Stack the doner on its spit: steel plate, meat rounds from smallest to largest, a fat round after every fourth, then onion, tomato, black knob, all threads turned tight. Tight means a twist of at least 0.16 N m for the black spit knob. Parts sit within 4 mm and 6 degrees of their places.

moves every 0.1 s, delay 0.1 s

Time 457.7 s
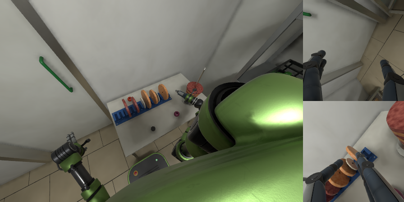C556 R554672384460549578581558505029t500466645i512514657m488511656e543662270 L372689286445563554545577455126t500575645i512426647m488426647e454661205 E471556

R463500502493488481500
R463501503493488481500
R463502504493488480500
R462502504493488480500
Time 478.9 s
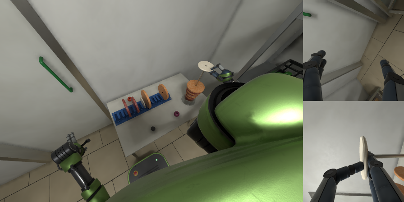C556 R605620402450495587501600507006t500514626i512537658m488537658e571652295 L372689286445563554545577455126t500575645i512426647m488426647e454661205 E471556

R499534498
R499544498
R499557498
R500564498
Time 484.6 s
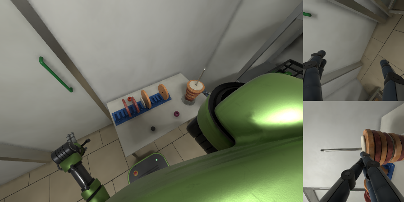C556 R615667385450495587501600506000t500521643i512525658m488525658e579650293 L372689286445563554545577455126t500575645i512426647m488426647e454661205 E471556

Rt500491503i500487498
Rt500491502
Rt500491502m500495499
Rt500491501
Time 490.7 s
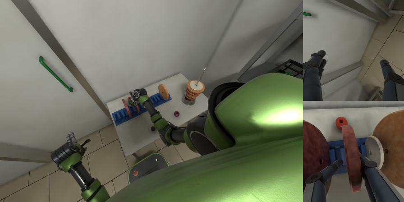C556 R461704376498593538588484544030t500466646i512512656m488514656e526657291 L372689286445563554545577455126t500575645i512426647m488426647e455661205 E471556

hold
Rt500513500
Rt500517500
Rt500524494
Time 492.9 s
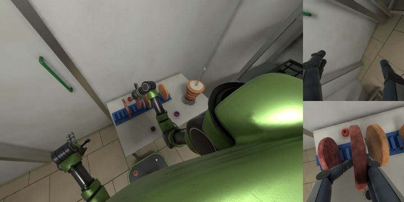C556 R470672372477591535593510534014t500493640i512524657m488524658e533659287 L372689286445563554545577455126t500575645i512426647m488426647e455661204 E471556

R543448505500511522500
R547449507501512521500
R551451508501512521500
R554453509502512520500
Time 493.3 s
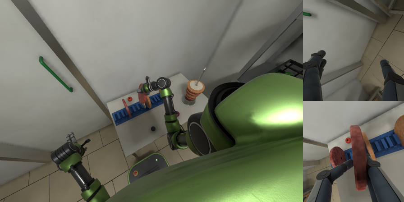C556 R485655375461583540592533522014t500494640i512525658m488525658e538660285 L372689286445563554545577455126t500575645i512426647m488426647e455661204 E471556

R556456509502512519500
R558458510503513518500
R559461510503513518500
R560464511504514517500
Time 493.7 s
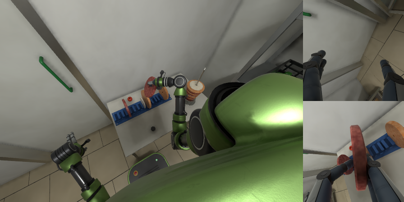C556 R505640379449571548583554509014t500494640i512525658m488526658e543660284 L372689286445563554545577455126t500575645i512426647m488426647e454661204 E471556

R561467511504514517500
R563469512505514516500
R564471512505513516500
R565473512505513516500
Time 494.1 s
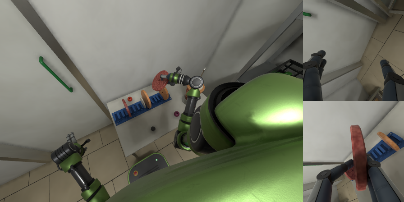C556 R523631384445560558574567501014t500495639i512526658m488526658e547660284 L372689286445563554545577455126t500575645i512426647m488426647e454661205 E471556

R565475512505513517500
R565477512506514517500
R566479512506514517500
R566481512507514518500
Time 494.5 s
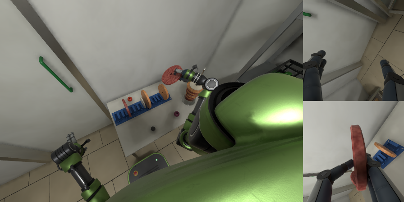C556 R545623388444546569559580495014t500495639i512526658m488526658e552659285 L372689286445563554545577455126t500575645i512426647m488426647e454661204 E471556

R567484513507514518500
R566486513507514519500
R566488513507514519500
R565491512507514519500
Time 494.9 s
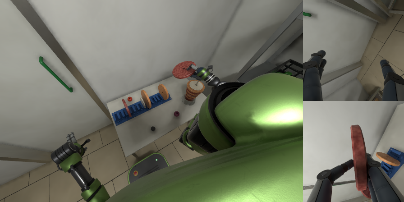C556 R567618394448529580540591493014t500495639i512526658m488527658e557658287 L372689286445563554545577455126t500575645i512426647m488426647e454661205 E471556

R565494512507514519500
R563497511506514519500
R561500510505514519500
R557503509504514518500
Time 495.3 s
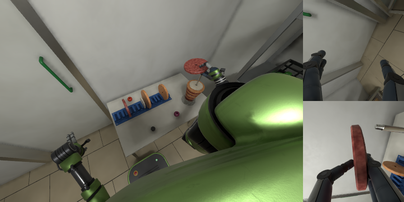C556 R588617398456513589518598494014t500495639i512527658m488527658e561657288 L372689286445563554545577455126t500575645i512426647m488426647e454661205 E471556

R547504507504512516500
R536504504503509512500
R521502502502506507500
R509500500
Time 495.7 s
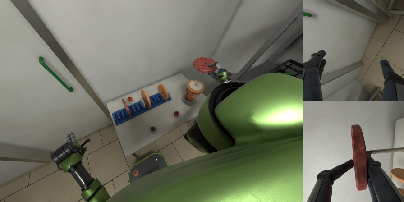C556 R602619401465505594502600496014t500495639i512527658m488527658e563657289 L372689286445563554545577455126t500575645i512426647m488426647e454661204 E471556

hold
hold
hold
hold
hold
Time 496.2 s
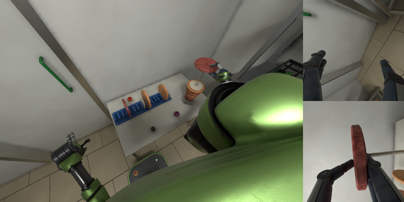C556 R603619401467505594502600496014t500495639i512527658m488527658e563657289 L372689286445563554545577455126t500575645i512426647m488426647e454661205 E471556

hold
R498497497
hold
R498497497
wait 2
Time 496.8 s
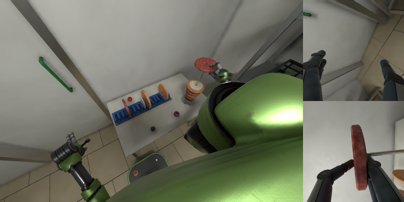C556 R602619401467505594502600496014t500495639i512527658m488527658e563657289 L372689286445563554545577455126t500575645i512426647m488426647e454661205 E471556

hold
R500505497502500501500
R501513496503500502500
R501520495
R500524496502500501500
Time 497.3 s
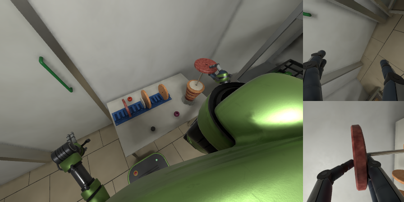C556 R603622400467503594500600497014t500495639i512527658m488527658e562657288 L372689286445563554545577455126t500575645i512426647m488426647e454661205 E471556

R500531497
R499540498
R500552499
R499561499
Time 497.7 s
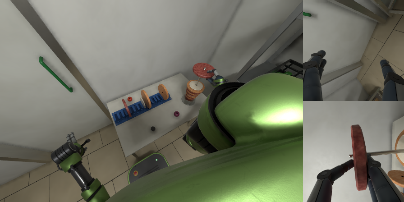C556 R603638400467502594500600498014t500495639i512527658m488527658e561658286 L372689286445563554545577455126t500575645i512426647m488426647e454661205 E471556

R499564499
R499561498
R499550498
R500539498
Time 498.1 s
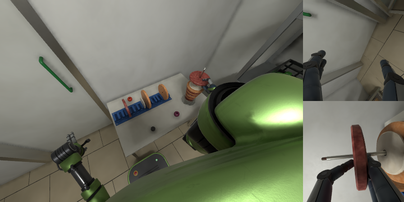C556 R603656400467502594500600498014t500495639i512527658m488527658e561657287 L372689286445563554545577455126t500575645i512426647m488426647e454661205 E471556

R500528498
R500521498
R499513498
hold
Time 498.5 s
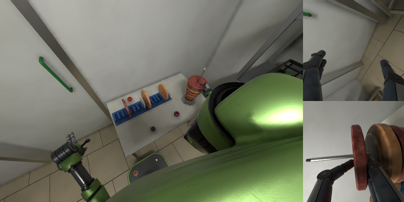C556 R603665400467502594500600498014t500496639i512527658m488527658e563657289 L372689286445563554545577455126t500575645i512426647m488426647e454661205 E471556

hold
Rt500515490
Rt500517489
Rt500518487
Rt500488501i500499500m500499500
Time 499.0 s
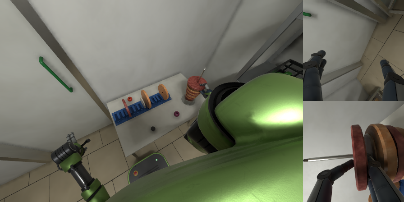C556 R603665400466502594500600498014t500496639i512527658m488527658e563657289 L372689286445563554545577455126t500575645i512426647m488426647e454661205 E471556

Rt500488499i500499500
Rt500489498m500499500
Rt500489499i500499500
Rt500498501
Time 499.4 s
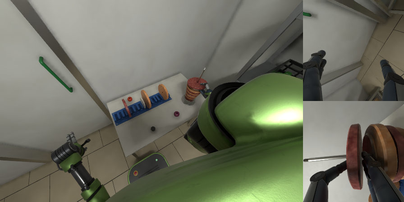C556 R603665400467502594500600498028t500484637i512528658m488529658e563657289 L372689286445563554545577455126t500575645i512426647m488426647e454661205 E471556

Rt500503502
hold
hold
hold
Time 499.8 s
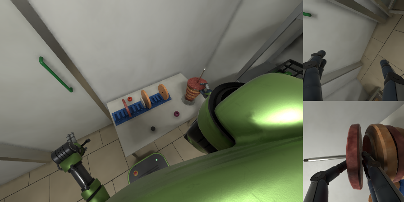C556 R603665400467502594500600498025t500487639i512528658m488529658e563657289 L372689286445563554545577455126t500575645i512426647m488426647e454661205 E471556

hold
R502499491
R505500481
R509501471
R511501466
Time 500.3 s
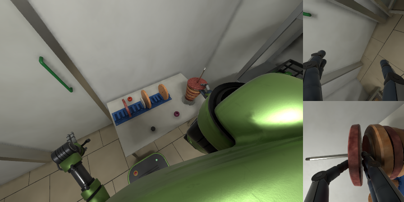C556 R604666396467502594500600498024t500487639i512528658m488528658e563657287 L372689286445564554545577455126t500575645i512426647m488426647e454661205 E471556

R512501464
R511501466t500501500
R510502469
R508502474
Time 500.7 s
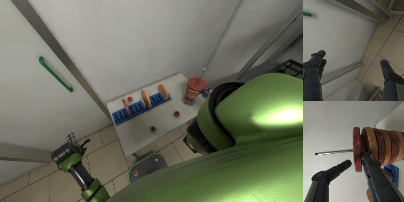C556 R609667384467502594500600498024t500487639i512528658m488528658e561658282 L372689286445563554545577455126t500575645i512426647m488426647e454661205 E471556

R505501482
Rt500499501
Rt500496504
Rt500494505
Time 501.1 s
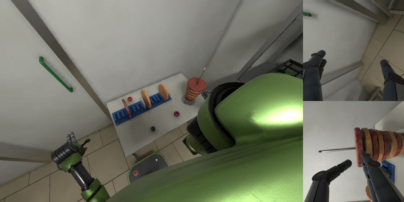C556 R610667381466502594500600498024t500486640i512527658m488527658e561659281 L372689286445563554545577455126t500575645i512426647m488426647e454661205 E471556

Rt500494504
Rt500496503
R498500498500499499500
R494502495500498496500
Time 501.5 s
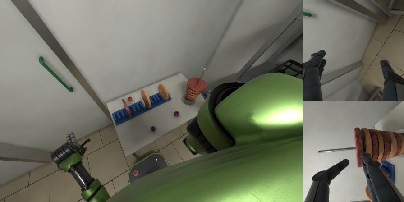C556 R610667381466502594500600498030t500480645i512527658m488527658e561659281 L372689286445563554545577455126t500575645i512426647m488426647e454661205 E471556

R488506491499495491500t500499500
R480510485498492486500
R473513482497490483500
R467512481496489481500
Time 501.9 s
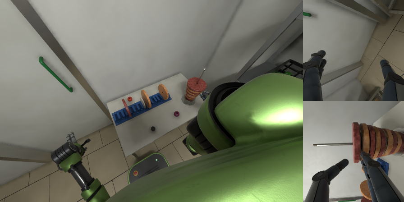C556 R604670377460508591513599497031t500479645i512527658m488527658e560659280 L372689286445563554545577455126t500575645i512426647m488426647e454661205 E471556

R463509484495489479500
R460503492493489479500
R459498501492490479500
R458496510491490479500
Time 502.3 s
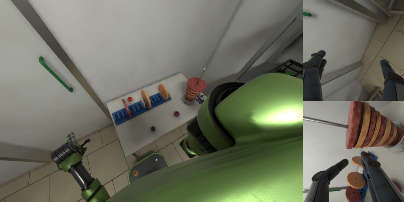C556 R591673374454524585537593493031t500479645i512527658m488527658e554660277 L372689286445563554545577455126t500575645i512426647m488426647e454661205 E471556

R459495516492490479500
R460496520492489479500
R461497522493488480500
R462499523494488480500
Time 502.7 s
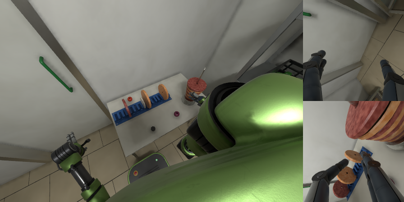C556 R578672380452544576559580491031t500479645i512527658m488527658e552661277 L372689286445563554545577455126t500575645i512426647m488426647e454661205 E471556

R464500523495487480500
R465502523495487480500
R466504522495486480500
R467505522495486480500
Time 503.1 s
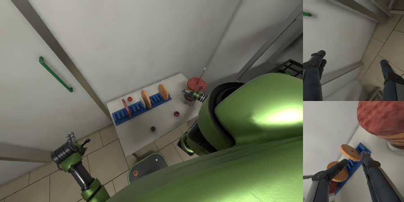C556 R566674388454559566577564497031t500479645i512527658m488527658e553660282 L372689286445563554545577455126t500575645i512426647m488426647e454661205 E471556

R469505521496486480500
R469505520496486481500
R470506519496485481500
R471506518496485481500
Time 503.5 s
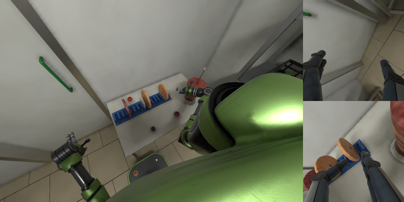C556 R556676394458572556589545508031t500479645i512527658m488527658e554658290 L372689286445563554545577455126t500575645i512426647m488426647e454661205 E471556

R471506518496485481500
R472505517496484481500
R472504517496484482500
R472504516496484482500
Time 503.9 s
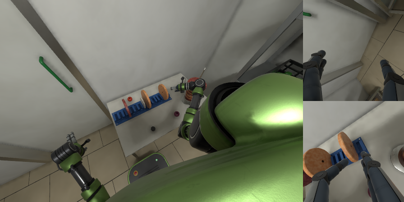C556 R546679400466582546594526523031t500479645i512527658m488527658e553655299 L372689286445563554545577455126t500575645i512426647m488426647e454661205 E471556

R473503515496484482500
R473503514495484482500
R474504514495485482500
R474508514495486483500
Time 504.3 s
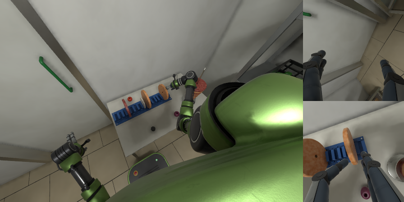C556 R538681405477590536592508539031t500479645i512527658m488527658e550651309 L372689286445563554545577455126t500575645i512426647m488426647e454661205 E471556

R477517514496488486500
R481530514497492491500
R486541514
R490543513
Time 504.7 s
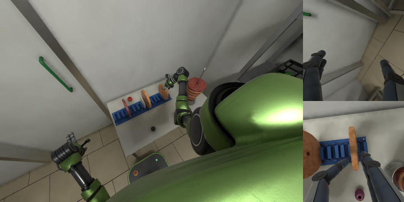C556 R531689410485594530587498549031t500479645i512527658m488527658e547648316 L372689286445563554545577455126t500575645i512426647m488426647e455661204 E471556

R492538511
R493530508
R493523505
hold
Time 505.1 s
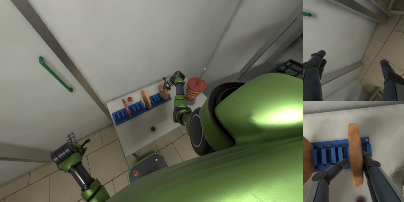C556 R529701413485594530587498549031t500479645i512527658m488527658e546646319 L372689286445563554545577455126t500575645i512426647m488426647e454661204 E471556

R498505500
hold
hold
hold
R500499499
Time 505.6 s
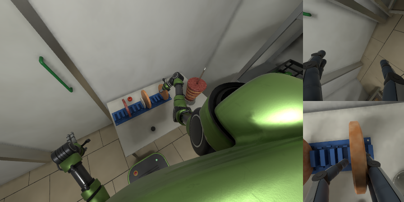C556 R528703414485594530587498549031t500479645i512527658m488527658e546646319 L372689286445563554545577455126t500575645i512426647m488426647e454661204 E471556

hold
R501500500
hold
hold
R500499499
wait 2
Rt500512500
Rt500520494
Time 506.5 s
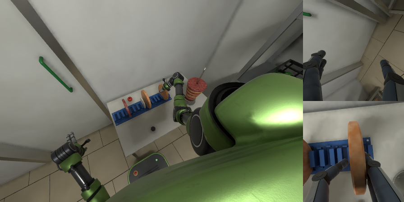C556 R528703414485594530587498549029t500481645i512527658m488527658e546646319 L372689286445563554545577455126t500575645i512426647m488426647e454661204 E471556

Rt500525488
Rt500524486
Rt500523485
Rt500522484
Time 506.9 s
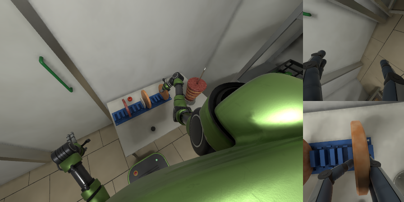C556 R528703413484594530587499549016t500497640i512529658m488530658e546646319 L372689286445563554545577455126t500575645i512426647m488426647e455661204 E471556

Rt500522484
hold
Ri500496500m500495500
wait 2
R501490498
